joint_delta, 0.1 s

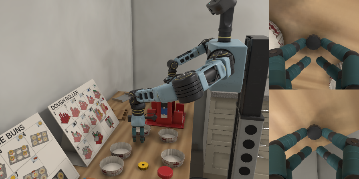R joints 80 88 -107 116 77 -66 60, 359 -396 30, 0 -1 -100, 87 -49 0, 21, tips 18 -18 131, 19 19 131, -19 12 129, -19 -12 129. L joints 78 68 -101 107 78 -69 -32, 428 312 29, 1 0 -100, -27 96 0, 20, tips 19 17 132, 19 -20 131, -19 -14 130, -19 12 129. Torso joints 706. Base. Camera 159 1257 612, 27 -91 -32, -96 -28 -2

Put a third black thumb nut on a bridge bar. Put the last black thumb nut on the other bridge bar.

R527515536549519437413485t500504499i500493498m500499500r500501500 L540524533550530433560485t500495499i500508498m500502500r500499500 B500500500
